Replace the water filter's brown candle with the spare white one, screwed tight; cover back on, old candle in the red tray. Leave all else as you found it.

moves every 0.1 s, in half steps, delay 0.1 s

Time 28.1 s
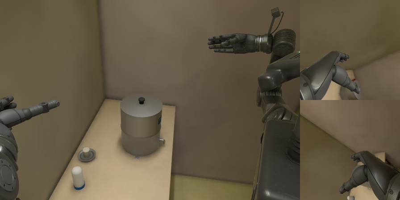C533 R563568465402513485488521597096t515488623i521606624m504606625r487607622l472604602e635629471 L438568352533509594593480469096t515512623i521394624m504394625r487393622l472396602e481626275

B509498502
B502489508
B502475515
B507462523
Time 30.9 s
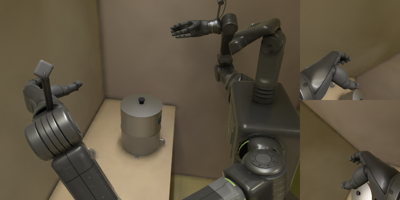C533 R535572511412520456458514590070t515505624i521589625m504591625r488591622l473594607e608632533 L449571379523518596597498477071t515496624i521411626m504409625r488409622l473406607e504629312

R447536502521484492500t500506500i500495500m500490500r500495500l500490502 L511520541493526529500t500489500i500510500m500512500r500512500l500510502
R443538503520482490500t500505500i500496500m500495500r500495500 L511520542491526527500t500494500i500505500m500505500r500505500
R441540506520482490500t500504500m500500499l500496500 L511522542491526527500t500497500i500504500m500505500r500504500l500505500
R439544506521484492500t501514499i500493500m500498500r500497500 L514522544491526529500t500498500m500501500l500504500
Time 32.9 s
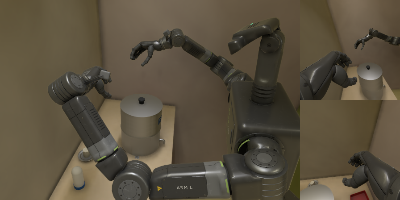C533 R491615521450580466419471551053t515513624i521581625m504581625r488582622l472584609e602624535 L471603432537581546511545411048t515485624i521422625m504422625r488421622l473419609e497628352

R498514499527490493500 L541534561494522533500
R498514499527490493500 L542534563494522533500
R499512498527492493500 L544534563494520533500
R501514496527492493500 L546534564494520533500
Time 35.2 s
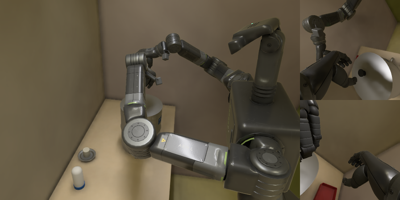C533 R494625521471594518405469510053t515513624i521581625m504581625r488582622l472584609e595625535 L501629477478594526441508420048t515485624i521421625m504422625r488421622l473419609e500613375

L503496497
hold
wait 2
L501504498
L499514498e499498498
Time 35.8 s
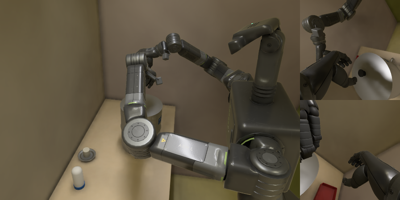C533 R494625521471594518405469510053t515513624i521581625m504581625r488582622l472584609e595625535 L501629477478594526441508420048t515485624i521421625m504422625r488421622l473419609e500613375

L496530499e497500490
L494540500e495498491
L494546502499500498500e497500490
L495542503e499496496
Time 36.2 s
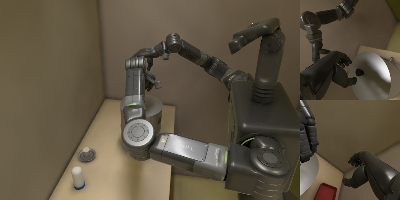C533 R494625521471594518405469510053t515513624i521581625m504581625r488582622l472584609e595625535 L500636478478594526441508420048t515485624i521421625m504422625r488421622l473419609e499612373

L497538503e499494498
R503498497 L497536503e500494500
L497528503e501494502
L498520501e501496502
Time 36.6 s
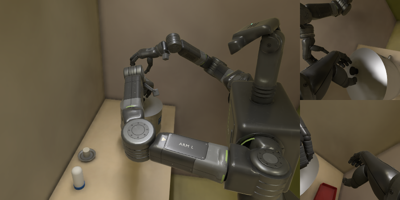C533 R494625521471594518405469510053t515513624i521581625m504581625r488582622l472584609e595625535 L499644479478594526441508420048t515485624i521421625m504422625r488421622l473419609e499611372

L500510500
hold
L501500498
hold
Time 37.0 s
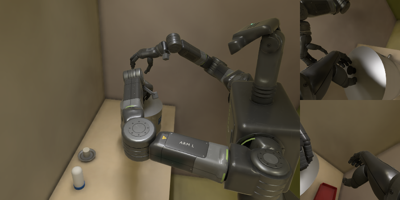C533 R494625521471594518405469510053t515513624i521581625m504581625r488582622l472584609e595625535 L498646479478594526441508420048t514484624i521421625m504422625r488421622l473419609e499611373

hold
Lt501495500i500505500m500505500r500505500l500504500
hold
Li500505500m500505500r500505500l500504500
Lt501496500i500505500m500505500r500505500l500504500
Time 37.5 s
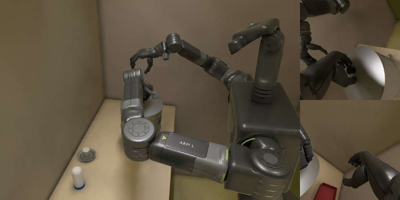C533 R494625521471594518405469510053t515513624i521581625m504581625r488582622l472584609e595625535 L498646479478594526441508420040t514482624i521426625m504427625r488426622l473423609e499611372

Lt501496500i500505500m500505500r500505500l500504500
Lt501495500i500505500m500505500r500505500l500504500
Lt501495500i500505500m500505500r500505500l500505500
Lt501494500i500505500m500505500r500505500l500505500
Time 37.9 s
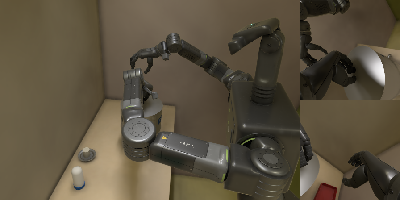C533 R494625521471594518405469510053t515513624i521581625m504581625r488582622l472584609e595625535 L498646479478594526441508420032t514479625i521433625m504432626r488432622l472429609e499611372

Lt501494500i500505500m500500499r500505500l500505500
Lt501494500i500501500r500505500l500505500
Lt501493500m500499500r500505500l500505500
Lt501493499r500505500l500506500
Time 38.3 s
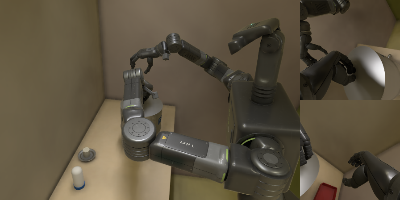C533 R494625521471594518405469510053t515513624i521581625m504581625r488582622l472584609e595625535 L498646479478594526441508420026t514475625i521434626m504432625r488439622l472435609e499611373

Lt501492499r500505500l500506500
Lt501494500r500505500l500506500
Lt502498499i500503499m500501499r500498500l500498500
Lt502494498i500506499m500503499
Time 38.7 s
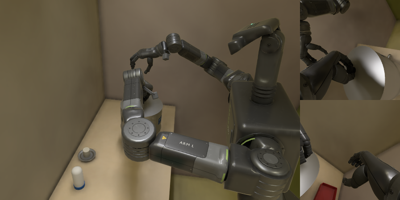C533 R494625521471594518405469510053t515513624i521581625m504581625r488582622l472584609e595625535 L498646479478594526441508420021t514470625i521434626m504432626r488443622l472441610e499611372

Lt502488497i500509498m500504499
Lt502489497i499507498
L501494498t502491497i499505498m500502499
L501486498e501486504
L503468495t502492498i500506498e501474498
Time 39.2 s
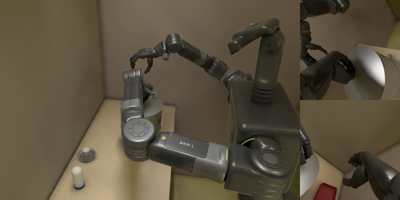C533 R494625521471594518405469510053t515513624i521581625m504581625r488582622l472584609e595625535 L498646479478594526441508420019t514468624i521435625m504433625r488440622l472437610e499610372

L501450489t501491498i500507498e500466494
L501446466502496501500t500490497i500508498m500503499
L499460434500490500500t501488497i499509498
L498476407500484500500
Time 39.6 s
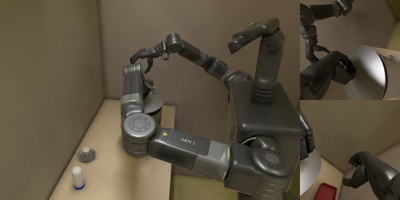C533 R494625521471594518405469510053t515513624i521581625m504581625r488582622l472584609e595625535 L498638476477594526442509419018t514468624i521435625m504434625r488440622l472437610e498604366

L497490391500482500500
L498496387500482500500t501489497e490486387
L498498387499482498500e498488387
L496498387499482498500e507488386
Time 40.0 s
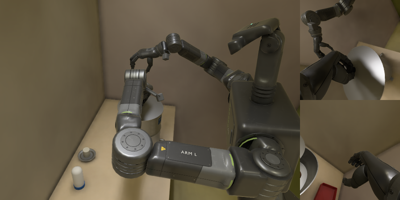C533 R494625521471594518405469510053t515513624i521581625m504581625r488582622l472584609e595625535 L497636454474594523453509412018t514468624i521435626m504433625r488440622l472437610e495602343

L496498387500482500500
R502498493499500498500 L496496387500482500500
R504500484499498496500 L498498387499484498500
R504504468496496493500 L499498388498484499500e536498395
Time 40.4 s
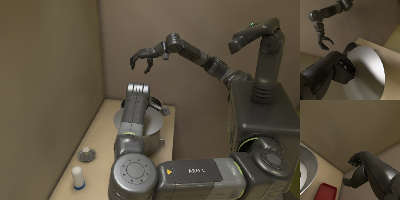C533 R494625520472594518405470510053t515513624i521581625m504581625r488582622l472584609e595625535 L496636431472594520464509407018t514468624i521435626m504433625r488440622l472437610e499602320

R507510450495496489500 L497498389498482501500
R509514433491496484500 L496496387500482500500
R512518422490494480500 L496498385500482500500
R511518416490494478500 L498498387499482498500
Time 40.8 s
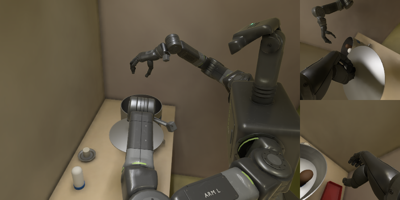C533 R496628510480597512403479508053t515513624i521581625m504581625r488582622l472584609e587627533 L495636409470594517476509403018t514468624i521435626m504433625r488440622l472437610e510603298

R512518416488494478500 L497500389498482499500
R511518418488494480500 L497498389498482501500e584506413
R511518425489494482500 L497498391500482500500
R509512440492494486500 L498496401500484500500
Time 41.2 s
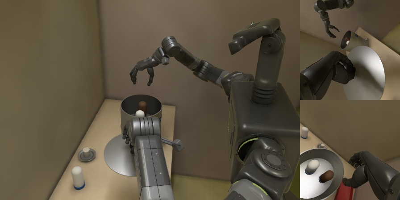C533 R498633493493600504400493505053t515513624i521581625m504581625r488582622l472584609e576630530 L494637386468594512488509401018t514468624i521435626m504433625r488440622l472437610e526605281

R507508459495496489500 L498498418499488498500
R504504478 L498498440498490501500
L500498461t500489497
R502500499499500498500 L501498479498496501500
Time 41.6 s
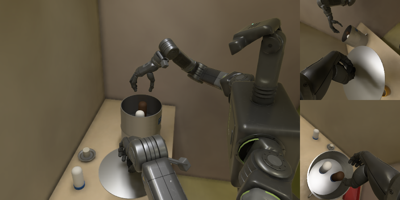C533 R499634485499600501400499503053t515513624i521581625m504581625r488582622l472584609e572631528 L494637370467594510497509400018t514468624i521435626m504433625r488440622l472437610e538607273

hold
L502496499
hold
hold
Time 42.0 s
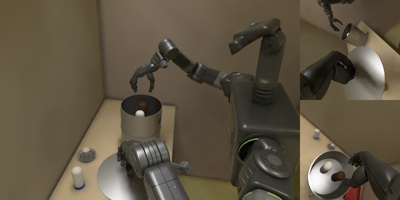C533 R499635485501600501400500503053t515513624i521581625m504581625r488582622l472584609e571631528 L494637369467594509498509400018t513468624i521436626m504433625r488440622l472437610e539608272

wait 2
R501498504 L502498501
hold
L502498501
hold
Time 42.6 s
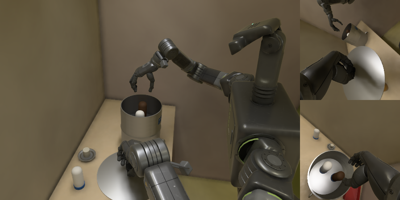C533 R499635486500600501400500503053t515513624i521581625m504581625r488582622l472584609e572631528 L494637369467594509498508400018t513468624i521436626m504433625r488440622l472437610e539608272

hold
R502508501
R503520505498498501500
R505540511
R506552513499498502500
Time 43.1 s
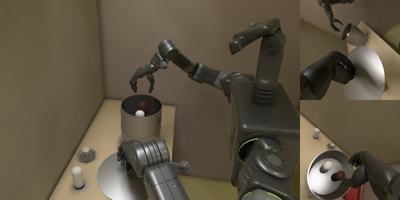C533 R499637486500600500400500502053t515513624i521581625m504581625r488582622l472584609e575632529 L494637369467594509498509400018t513468624i521436626m504433625r488440622l472437610e539608272

R505558511501496502500
R504554507
R503548503500498500500
R502542499498496501500
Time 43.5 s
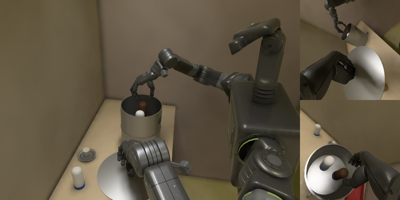C533 R500649489500600500400500500053t515513624i521581625m504581625r488582622l472584609e582636530 L494637369467594509498508400018t513468624i521436626m504433625r488440622l472437610e539608272

R502540499
R502540501500498500500
R502534499500498500500
R502526499
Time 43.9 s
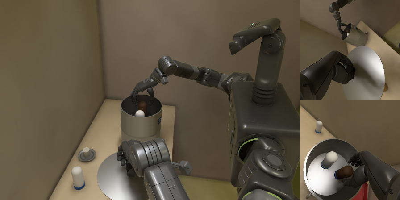C533 R500658489500600500400500498053t515513624i521581625m504581625r488582622l472584609e586638530 L494637369467594509498508400018t513468624i521436626m504433625r488440622l472437610e539608272

R500512500
hold
hold
R502498499
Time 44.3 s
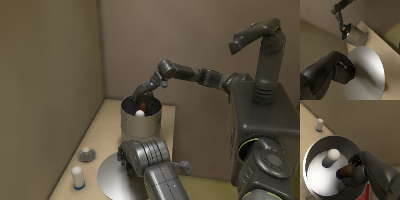C533 R500660489500600499400500497053t515513624i521581625m504581625r488582622l472584609e587639530 L494637369467594509498508400018t513468624i521436626m504433625r488440622l472437610e539608272

hold
Rt500505500i500495500m500495500r500495500l500496500
hold
Rt500505500i500495500m500495500r500495500l500496500
Rt500504500i500495500m500495500r500495500l500496500
Rt500504500i500495500m500495500r500495500l500496500
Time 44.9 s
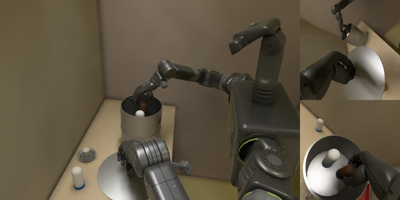C533 R500660489500600499400500497042t515518624i521574625m504575625r488575622l472578609e587639530 L494637369467594509498508400018t513468624i521436626m504433625r488440622l472437610e539608272

Rt500504500i500495500m500501500r500495500l500496500
Rt500504500i500500499m500501500r500495500l500495500
Rt500508499i500495499m500497499r500496500l500494500
Rt502525493i499486497m500491498
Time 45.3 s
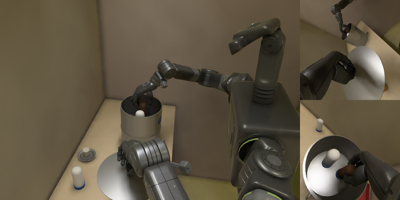C533 R500660489500600499400500497038t515521625i521573625m504575625r488569622l472572609e587639530 L494637369467594509498508400018t513468624i521436626m504433625r488440622l472437610e539608272

Rt503532489i499480495m500489497
R502498499500490500500
R500498500500474500500t502531489i500480494m501488497r500498500l500498500
R502498501500448500500
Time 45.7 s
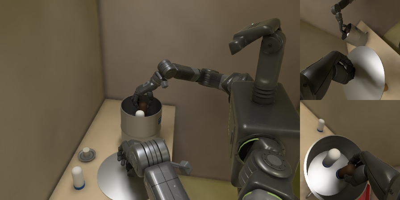C533 R500660488500600499401500490034t517524624i521572625m503574625r488567622l472569609e587638530 L494637369467594509498508400018t513468624i521436626m504433625r488440622l472437610e539608272

R502498501500420500500t501535487i499477494m501487497
R503498503501402502500t499538484i498476493m501486496
R503496503501392502500t497541481i499473491m501485495
R502496506501392502500t495539481m502484494 Lt502489497i500510497
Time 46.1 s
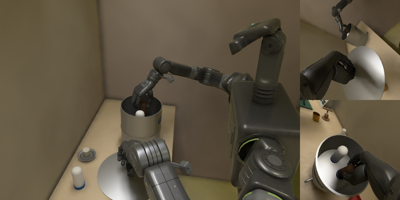C533 R501661488500600500425500434027t525529623i521568625m503573625r488566622l472568609e586638530 L494637369467594509498509400018t513468624i521436626m504433625r488440622l472437610e539608272

R500496508501390502500t492536482r501493498
R497494511501390502500t489533484i498481493m502484495r501491497
R493492512501392502500t495535482i497479493m501483496r501493498l500499500
R489492511502392501500i498481493m500483496l500495500e407464471
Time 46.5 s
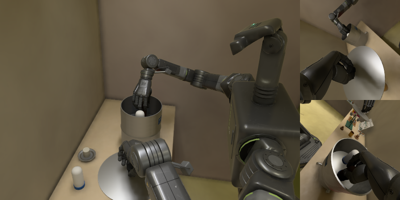C533 R502661488499600499491499400007t529543619i521561623m504569625r487564621l472568609e571640525 L494637369467594509498509400018t513468624i522436625m504433625r488440622l472437610e539608272

R487492512502392501500i499479492m500483495l500494500e414432480
R488494516504398499500t493511495i500477491m500485495r500496499l500493500e424420481
R490496515502408499500i499475490m501485494l501494500e437428480
R492498515502416499500e447422479
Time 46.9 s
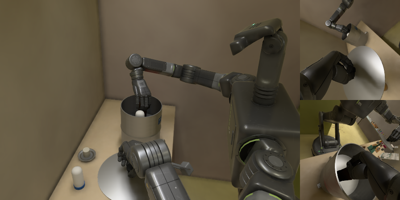C533 R501660488499600499558500418000t529563610i521562625m503562625r488558620l472560609e557627521 L494637368467594509498509400018t513468624i522436625m504433625r488440622l472437610e539608272

R492500517502418499500t492507496i499472488m501485494r500498500l500496500e453408480
R490500517504418499500t493506497e453400473
R489502520504414499500i502470488l500497500e456406466
R489502520504404501500m502488495r500498500e460412461
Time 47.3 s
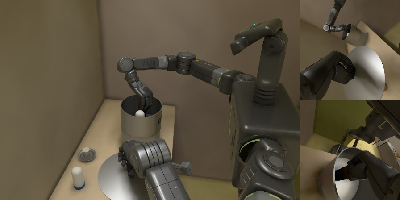C533 R501660488499600498593500464000t528567609i518564626m503557624r488556620l472555609e548609516 L494637368467594509498509400018t513468624i522436625m504433625r488440622l472437610e539608273

R487502522504404501500t492504498i501468487m502488495l500498500e472430464
R487504522504424501500i502467487e478456473
R485504523504452501500t494504498m501489495r500498500l500498500e488480485
R484506525504478501500t494505497i502466486m501490495e492494492
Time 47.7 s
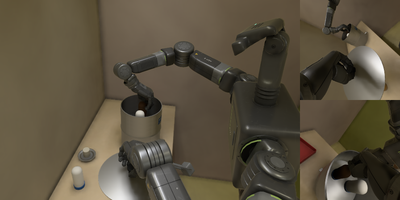C533 R502659487500600498599500515000t527568609i517564626m504553624r488554620l472553610e545599512 L495637368467594509498509400018t513468624i522436625m504433625r488440622l472437610e538607273

Rm501490495l500498500e495500495
R482506524502498501500t494506496i502465485r500498500
Rm501490494
hold
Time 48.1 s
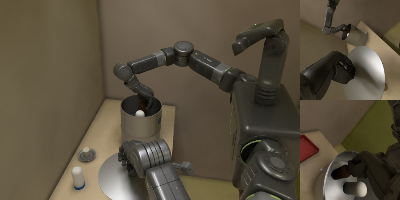C533 R502659488501600498598500519000t527569609i517564627m503553625r488552620l472551610e544599511 L494637368467594509498509400018t513468624i522436625m504433625r488440622l472437610e538607273

Ri502466486r500498500
R485502521t493496502i502472490m502495496r500504501l499505501
R485492521t489471513i503492497m501510500r499512502l498517502e499484496
R484482519503506503500t487455515i500512499m501520501r499523502l499526501e500472494
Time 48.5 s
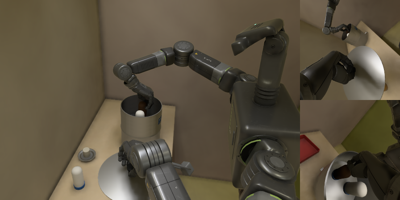C533 R502658489501600499598500518000t532564611i524565627m502558625r488556621l471558611e544598511 L494637369467594509498509400018t513468624i522436625m504433625r488440622l472437610e538608273

R485472512502514501500t487452514i498516498m502522500r499524501l501523499e500472492
R489466499501522502500t486447511i499516498m502517499r501516500e498476492
R491466490501530502500t486443507i500507499m501509500r501508499l502507498e500476494
R497476488502536499500t485450500m501502500
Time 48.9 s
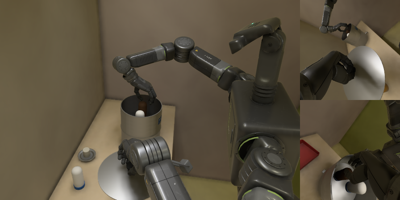C533 R499653491499600499600501504053t515513624i521581625m504581625r488580622l472581610e545593511 L494637369467594509498508400018t513468624i522436625m504433625r488440622l472437610e539608273

R502478491502540499500t498493499
R505486497500542500500t503512501m500499500
R506494500500544500500t504516502
R505498503500560500500t502509501e517504518 L503496503
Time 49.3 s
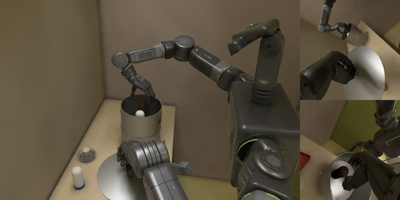C533 R500650489500600500597500475057t514509624i521581625m504581625r488581621l473583609e546593512 L494637369467594509498509400018t513468624i522436625m504433625r488440622l472437610e539608272

R502498501500584500500
R501498502498598501500e546502539
R502500501498602501500
R502498501500602500500
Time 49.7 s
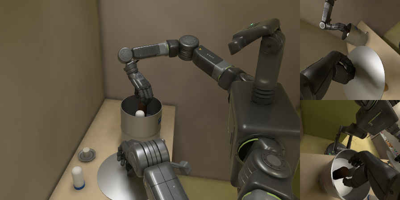C533 R499650489500600500563500423054t515512624i521581625m504581625r488581621l473583609e555593519 L493637369467594509498508400018t513468624i522436625m504433625r488440622l472437610e539608273

R502496501500602500500e578500549
R502496501499602502500
R504498499499600502500e587494539 Lt503489497i499510497m501503500
R504500501500602500500
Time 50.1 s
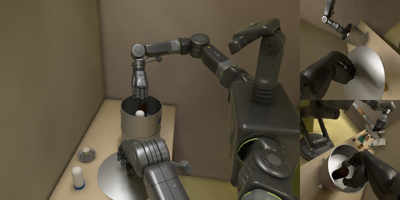C533 R500650490500600500497500400054t515513624i521581625m504581625r488581621l473583609e571593528 L494637369467594509498509400018t514468624i522436625m504433625r488440622l472437610e539608272

R502498499500602500500
R502498499500600500500e577514525
R502498499498598501500
R502496499499590502500
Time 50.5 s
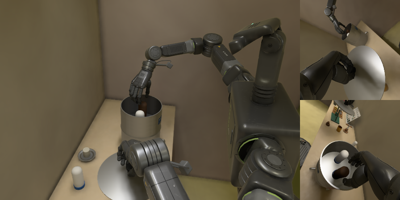C533 R499650490500600500434500425054t515513624i521581625m504581625r488581621l473583609e587595533 L494637369467594509498509400018t515468624i521436625m504434626r488440622l472437610e539607273

R504498499498584501500
R501498498500578500500
R502498499500566500500e509506502
R500498500500550500500
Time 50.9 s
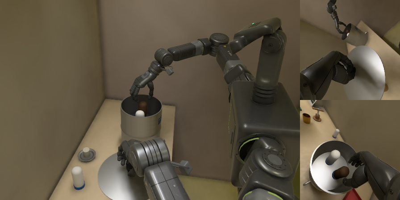C533 R500650490499600500405499469054t515513624i521581625m504581625r488581621l473583609e592594534 L494637369467594509498508400018t515468624i521436625m504434626r488440622l472437610e539607273

R501498502500530500500
hold
hold
hold
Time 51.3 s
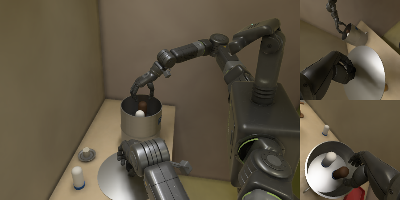C533 R500650490499600500402499482054t515513624i521581625m504581625r488581621l473583609e592595534 L494637369467594509498508400018t515468624i521436625m504434626r488440622l472437610e539608273

hold
R502508499500496500500
R502518499500492500500 Lt500489497m500502499
R502530499500490500500
R500538500500488500500
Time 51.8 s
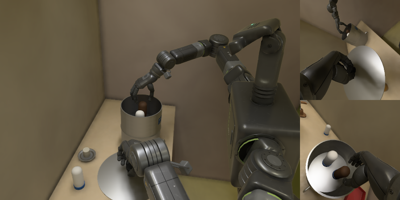C533 R500653490500600500402500478054t515513624i521581625m504581625r488581621l473583609e591596534 L494637369467594509498508400018t514468624i521436625m504434626r488440622l472437610e539608273

R500540500500490500500e495528505
R500536500500492500500e497528505
R502530501e499516502
R502522499e498504501
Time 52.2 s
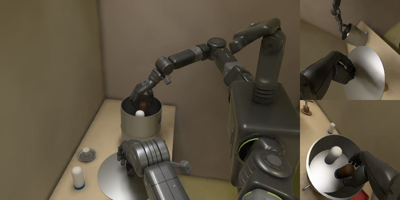C533 R500661490500600500404500472054t515513624i521581625m504581625r488581621l473583609e590600535 L494637369467594509498508400018t513468624i521436625m504434626r488440622l472437610e539608273

R502510499
hold
R502498499
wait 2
Rt500504500i500495500m500495500r500495500l500494500 Lt503489497m500503499
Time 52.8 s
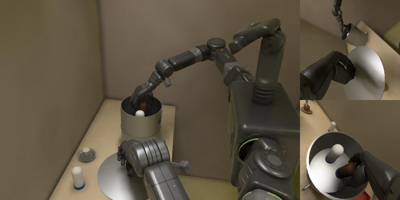C533 R500663490500600500404500472054t515513624i521581625m504581625r488581621l473583609e590600535 L494637369467594509498508400018t513468624i521436625m504434626r488440622l472437610e539608273

hold
Rt500504500i500495500m500495500r500495500l500494500
Rt500504500i500495500m500495500r500495500l500494500
Rt500504500i500495500m500495500r500495500l500495500
